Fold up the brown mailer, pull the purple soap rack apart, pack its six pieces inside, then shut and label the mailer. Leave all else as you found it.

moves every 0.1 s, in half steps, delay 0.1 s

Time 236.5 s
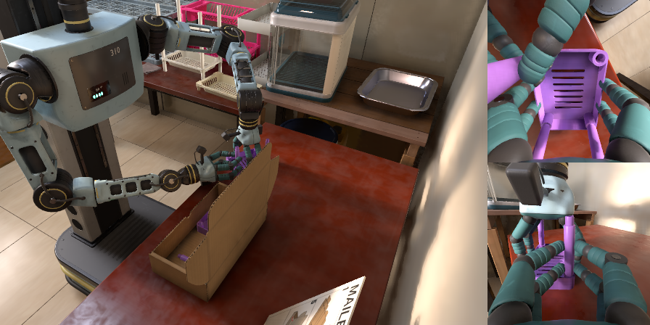C538 R498674474590499543543495410009t519488631i519514631m481513631r481488631e378661422 L507682488500600500457500590083t519549631i519450632m481450631r481549632e489607559

Rt500509497i500485494
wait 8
R499500499
hold
hold
Rt500516492i500474486m500475486r500524486
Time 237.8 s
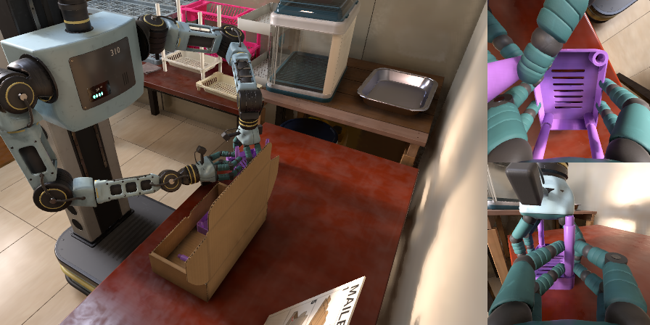C538 R498674474590499543543495410009t519489631i519514631m481513631r481488631e378661422 L507682488500600500457500590083t519549631i519450632m481450631r481549632e489607559

Rt500526484i500461473m500462473r500537473
R501494499501502504500t500529481i500457467m500458467r500541467
R503490497506500509500i500457466 L499510501501502501500
R501488496506490509500m500458467 L503510497501512501500
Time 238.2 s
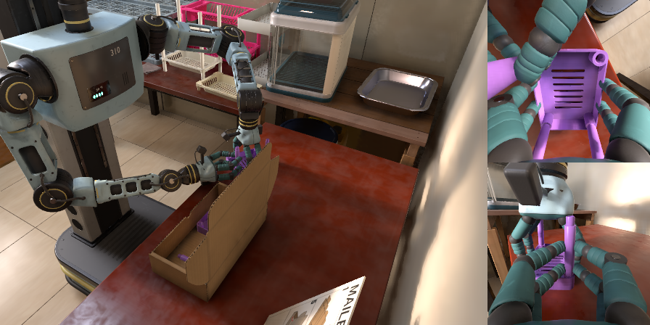C538 R498674473590500543543496410007t519490630i519513631m481512630r481489630e378661422 L507682488500600500457500590083t519549631i519450632m481450631r481549632e489607559

R501488496503480506500r500541467 L509510494500524500500
R501490496500472503500 L513512490500532500500
R501492496500470500500 L514512489500536500500
R501492496501468499500 L514512489501538501500
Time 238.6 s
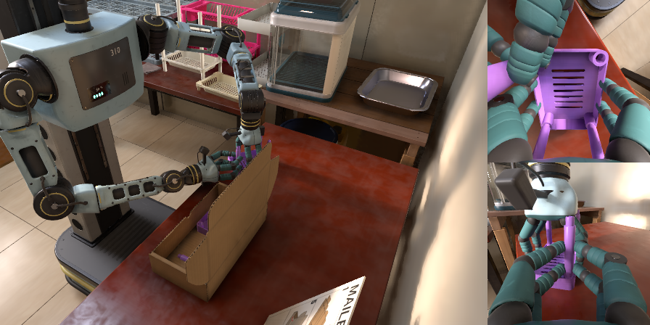C538 R498673473585503552552499415007t519490630i519513631m481512630r481489630e383659413 L509681486500600499469500595083t519549631i519450632m481450631r481549632e490607559

R501494496501470499500 L514512489500536500500
R501494496501478499500 L509512492500528500500
hold
hold
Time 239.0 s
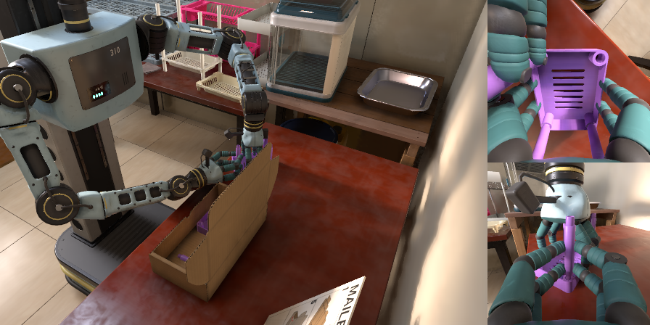C538 R498672473577501564564500423007t519490630i519513631m481512630r481489630e391653403 L511682485499600500487500599083t519549631i519450632m481450631r481550632e491608556

hold
L500510500
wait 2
R499496499
R499490499
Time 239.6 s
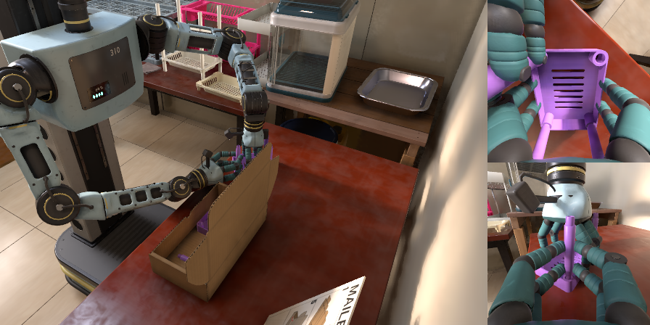C538 R498672473576501565565500424007t519490630i519513631m481512630r481489630e392653402 L511682485500600500488500599083t519549631i519450632m481450631r481549632e491608556

R499484499
R493482496
R465486473
R437490447499500501500
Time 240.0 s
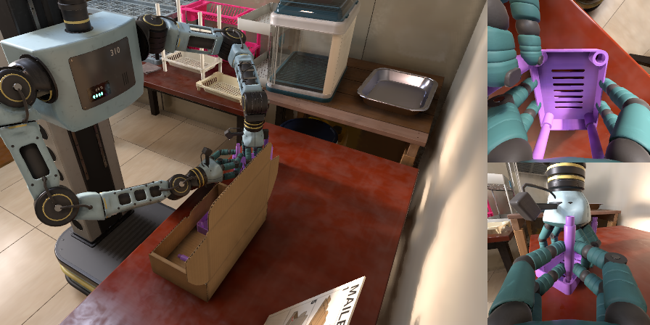C538 R497670472576501565565500424007t519490630i519513631m481512630r481489630e390652399 L511682485500600500488500599083t519549631i519450632m481450631r481549632e491608556

R435478446497506511500
R451464464497514523500
R469452483498522533500
R476448490498528535500e506460449 L500510500500502500500
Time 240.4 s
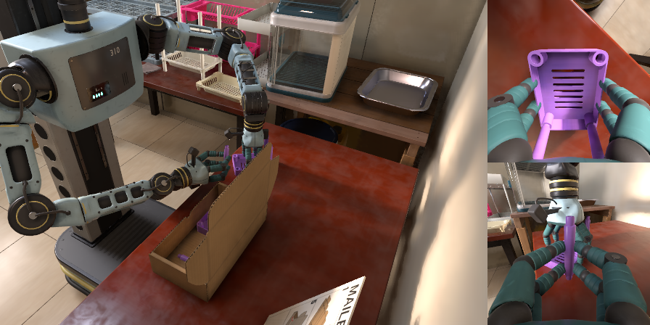C538 R488666465579509561561503421007t519490630i519513631m481512630r481489630e383649390 L511682485500600500488500599083t519549631i519450632m481450631r481549632e491608556

R477448491498530535500e510470465 L500502500500508500500
R477450491498530533500e513478479 L500496500500516500500
R479458484500528534500 L500494497500528500500
R480466472500524537500 L501494496500538500500
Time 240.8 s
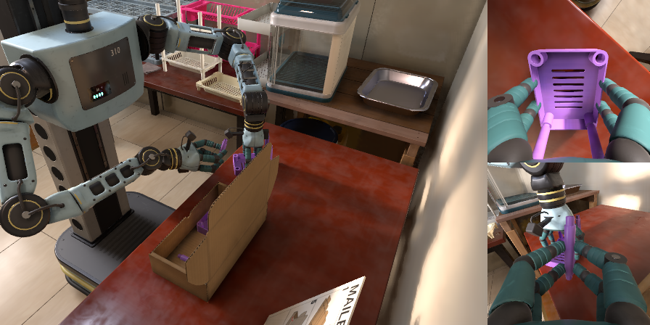C538 R485658462585526547545514412007t519490630i519513631m481512630r481489630e384644383 L511681485500600500493500600083t519549631i519450632m481450631r481549632e491608556

R483476458501518541500 L500494494500546500500
R486486449501514544500t500527483m500458466 L500496494500548500500
R487492442503512545500 L500498494500548500500
R489492441503512545500 L500500494500548500500
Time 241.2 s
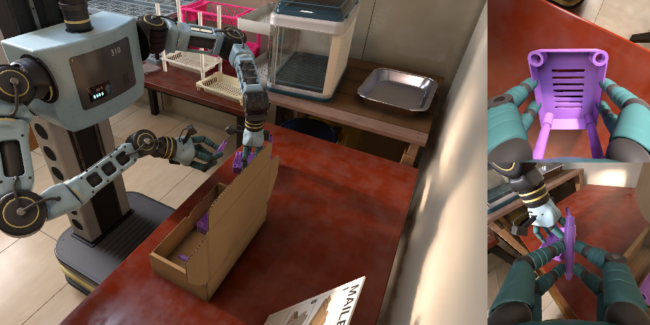C538 R482655455581545538530524408007t519490630i519513631m481512630r481489630e387638378 L511681484499600500519500598083t519549631i519450632m481450631r481549632e491607555

R489492438503514545500e521444465 L501500496500548500500e506492492
R490492439501516547500 L501500496500548500500
R492492438500516545500 L501498496500548500500
R490492439500518545500 L501498496500548500500
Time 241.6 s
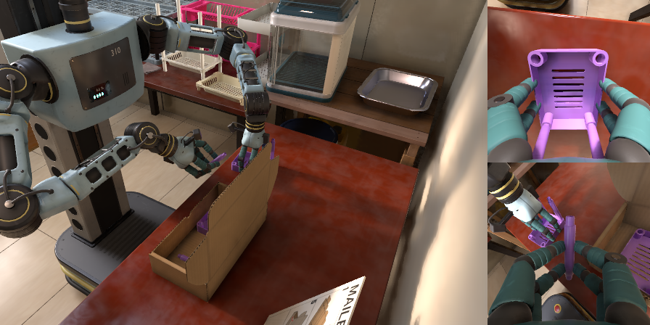C538 R480654444568567532513532406007t519490630i519513631m481512630r481489630e390627371 L512681483499600500549500587083t519549631i519450632m481450631r481549632e492606554

R490494439498518544500 L500498494499548499500
R490492439496520544500 L500498494499548499500
R490492439496520544500 L500498494499548499500
R492492438494522542500 L501498496500548500500
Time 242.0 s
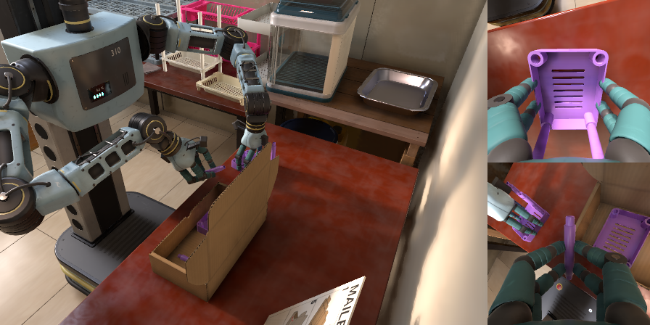C538 R478654435554580525497531405007t519490630i519513631m481512630r481489630e393623370 L512681482499600500569500573083t519549631i519450632m481450631r481549632e492606553

R493496428494522542500 L501500496500546500500
R495500418493524541500e520468494 L501500496500546500500
R495506407493524541500 L501500496501548499500
R496510400490524541500 L503498494501548499500
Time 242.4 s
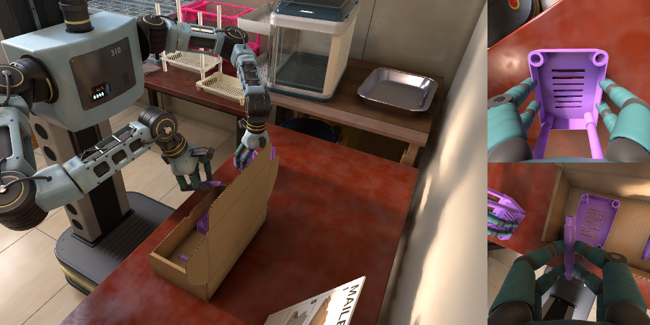C538 R476654422535592516478525406007t519490630i519513631m481512630r481489630e396619369 L513681481499600500586501551083t519549631i519450632m481450631r481549632e493606552

R496512394489524540500 L500498494500548500500
R496512391486524540500 L500498494499548499500
R496514391484524538500 L500498494499548499500
R498520395484524535500 L501498496499548499500
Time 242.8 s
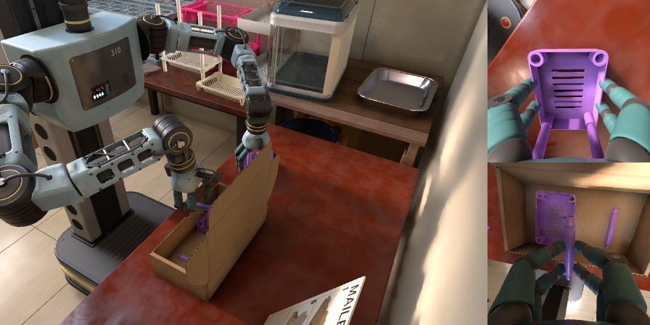C538 R475656404514599507460512409007t519490630i519513631m481512630r481489630e398614368 L513681480500600500597500525083t519549631i519450632m481450631r481549632e493606551

R499554425489518525500 L501498496500548500500
R500588458 L501498496500548500500e506490489
R499614484496504504500 L500498494500548500500
R500612494e500534514 L501500496500544500500
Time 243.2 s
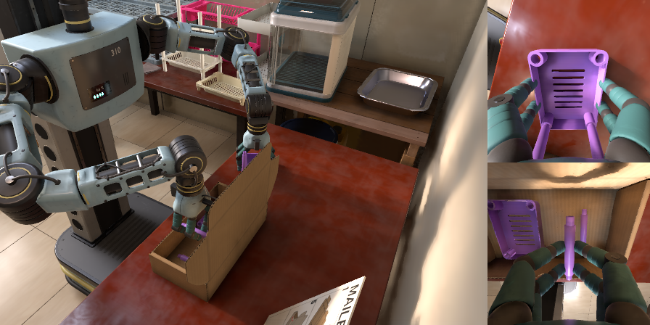C538 R474666392500600501451501413007t519490630i519513631m481512630r481489630e401614369 L514681479500600500600500496083t519549631i519450632m481450631r481549632e493606550

R499580499 L500498497500532500500
hold
hold
hold
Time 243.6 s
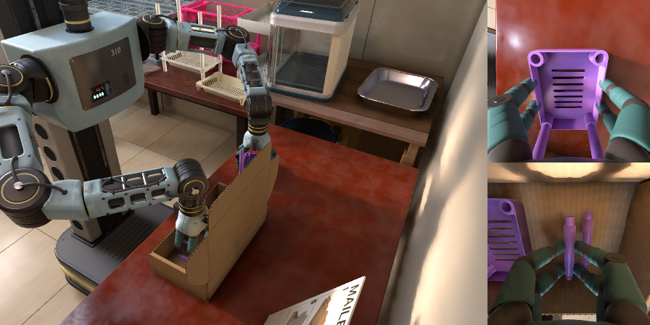C538 R474678392500600500451500413007t519490630i519513631m481512630r481489630e400619371 L514681479500600500598500479083t519549631i519450632m481450631r481549632e494604550

hold
R500518500 L500500497500514500500
R500534500500500500500t499521489i500465477m500466477r500533478 L500500497500530500500
R499534501t500507497i500487494m500487494r500513494 L501500496500544500500
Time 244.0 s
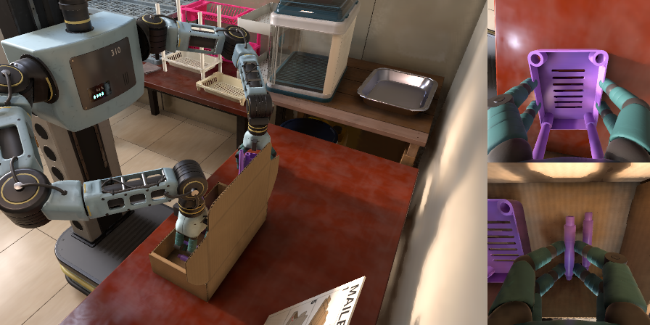C538 R474680392501600500451500413007t519490630i519513631m481512630r481489630e400619371 L514681479500600500597500475083t519549631i519450632m481450631r481549632e494604549

Rt500499500i500501500m500501500r500499500 L501498496500548500500
Rt500497500i500503500m500503500r500497500 L501498496500548500500
Rt500496500i500505500m500505500r500496500 L500498494500548500500
R499502499t500493500i500507500m500507500r500493500 L500500494500548500500
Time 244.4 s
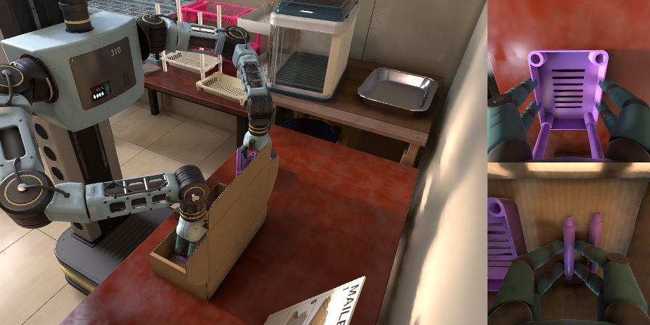C538 R474683392500600500451500413014t519486630i519515630m481515630r481486630e401621372 L514681478500600501585501447083t519549631i519450632m481450631r481549632e494605548

R499496499i500508500m500508500r500492500 L500500494499546499500
R497464500t500495501i500507501m500507501r500491501 L500506497499532499500
R496426501t500497501r500494501 L500512500
R493388504t500499501i500500501m500500501r500499501 L499512501
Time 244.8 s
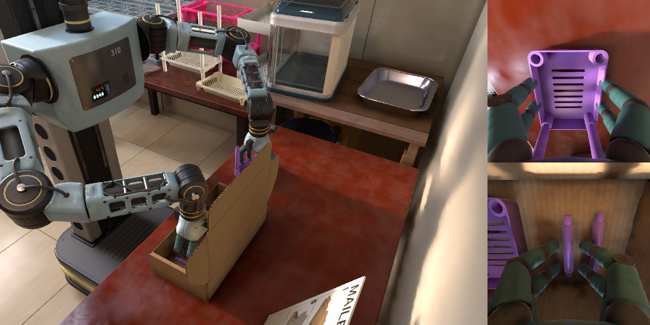C538 R474680392500600500451500413027t519480631i519522631m481522631r481478631e400620372 L515681477500600500572500431083t519549631i519450632m481450631r481549632e494605548

R490374510t500494500i500505500m500505500r500495500e501454482 L499510501
R491388523503494494500t500494500i500504500r500496500
R493412538509488486500
R496446558511480475500
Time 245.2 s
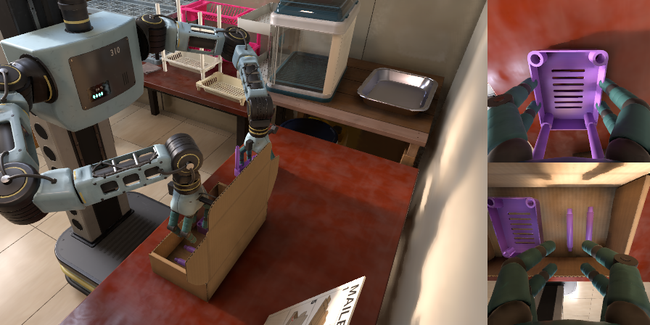C538 R473660395504600501453503412037t519474631i519526631m481527631r481474631e399613368 L515682477500600500572500430083t519549631i519450632m481450631r481549632e494605547

R497468571514476469500
R500484579513474465500
R500490582513474462500
R501492583513474459500
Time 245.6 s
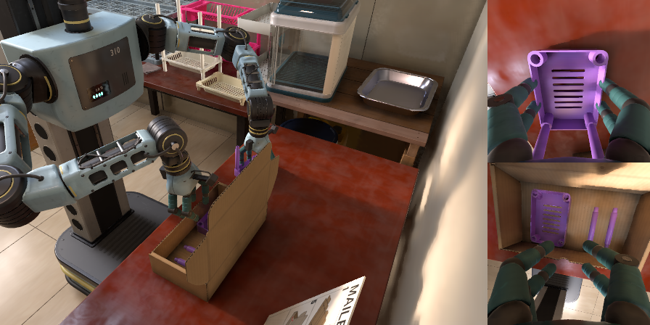C538 R473656406520598508466515407038t519473631i519527631m481527631r481473631e396614367 L515682477500600500572500430083t519549631i519450632m481450631r481549632e494605547

R501492583511474458500
R501490583510474459500
R501490583509474458500
R501492583507474456500e477520503
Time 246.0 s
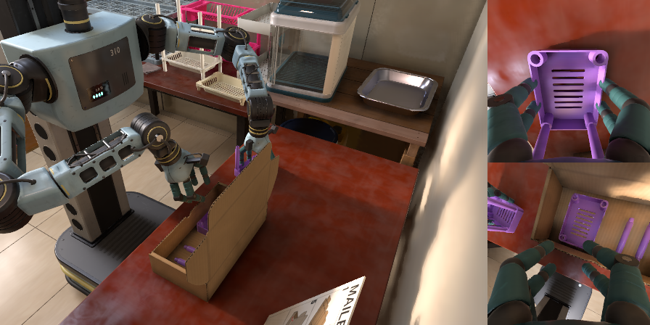C538 R474654421543588519488527405038t519473631i519527631m481527631r481473631e390619366 L515682477500600500572500430083t519549631i519450632m481450631r481549632e494605547

R501494583506476455500
R501494583503476455500
R501496581503478455500
R505504576502480453500
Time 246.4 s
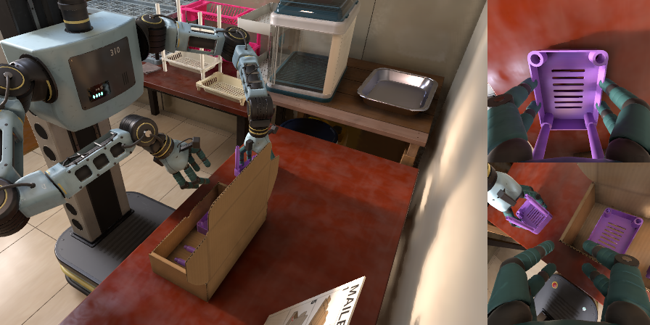C538 R475653434559576527506529405038t519473631i519527631m481527631r481473631e387622367 L515682477500600500572500430083t519549631i519450632m481450631r481549632e494605547

R508516571503482452500
R511522568503484452500
R511526565502484451500
R511526565500486449500
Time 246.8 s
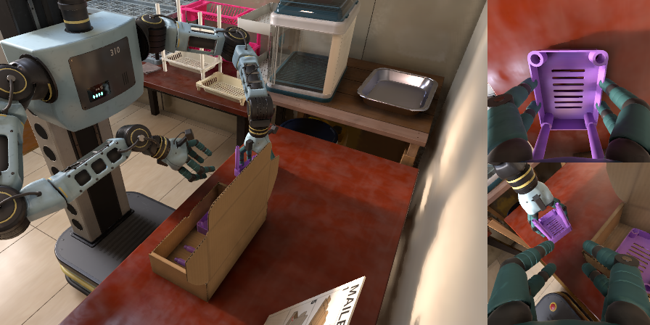C538 R477654446574558535523527406038t519473631i519527631m481527631r481473631e384629371 L515682477500600500572500430083t519549631i519450632m481450631r481549632e494605547

R510526566500488449500e474564548
R511526568499490450500e472568559
R513528567499492450500t500501500i500499500m500499500r500501500e467574572
R515534561497492449500t500505499i500492499m500493499r500508499
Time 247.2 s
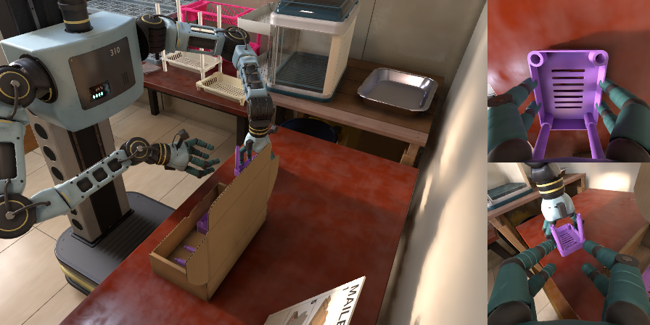C538 R480658458586532541537516409038t519473631i519527631m481527631r481473631e379643381 L515682477500600500572500430083t519549631i519450632m481450631r481549632e494605547

R517546554499494448500t500501500i500499500m500499500r500501500
R520566540499496448500t500501500m500499500
R520586526497498452500t500499500i500502500r500498500
R510578513497500469500
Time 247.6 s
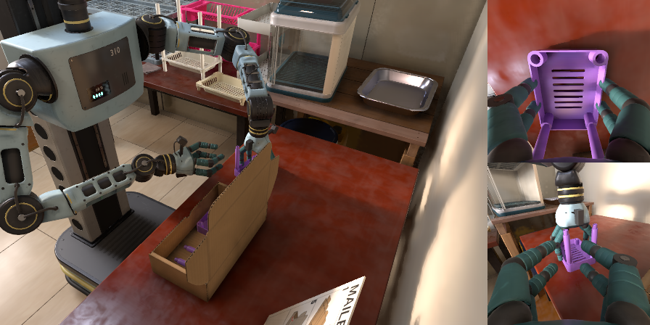C538 R483664465590508543543505410033t519475631i519525631m481525631r481475631e372653396 L515682477500600500572500430083t519549631i519450632m481450631r481549632e494605547

R500554506
R496524501499502496500
hold
hold
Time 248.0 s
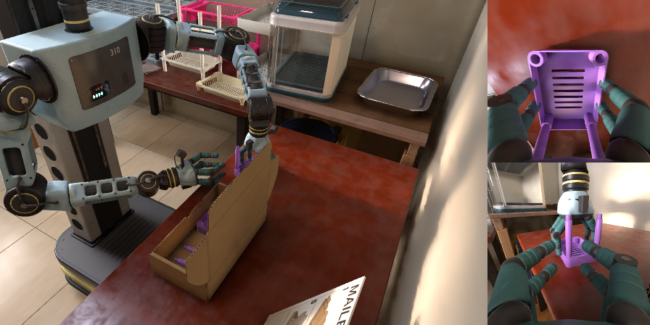C538 R484672467590500543543500410034t519475631i519525631m481525631r481475631e363660417 L515682477500600500571500430083t519549631i519450632m481450631r481549632e494605547

hold
R535506516500500497500
R566510533499500493500
R582510540
